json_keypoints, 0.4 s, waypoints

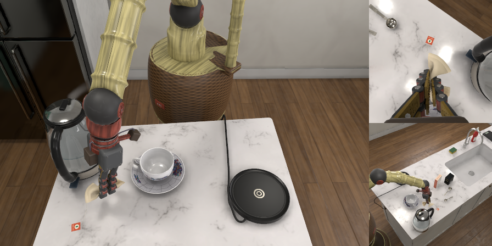R 664 305 87, 19 -1 -98, -12 -99 -1, 2. Camera 833 767 788, -51 -49 -71, -70 72 0
{"arm": {"points": [641.8, 306.4, 204.6, 665.6, 315.5, 86.8, 662.9, 293.9, 86.7]}}

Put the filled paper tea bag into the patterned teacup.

{"arm": {"points": [543.6, 317.7, 227.0, 584.2, 323.3, 113.7, 581.7, 303.4, 113.6]}}
